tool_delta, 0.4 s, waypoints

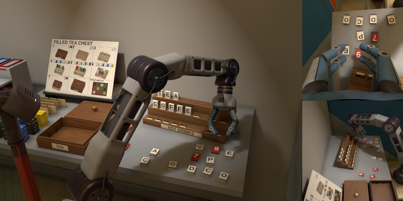R 242 640 998, -13 84 -52, -94 6 33, 34, tips 18 -25 147, 18 25 147, -18 25 147, -18 -25 147. Base. Camera 1510, -2 44 90, 100 6 0

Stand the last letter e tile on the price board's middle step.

R488468545492540499499t500500500i500500500m500500500r500501500 B500500500
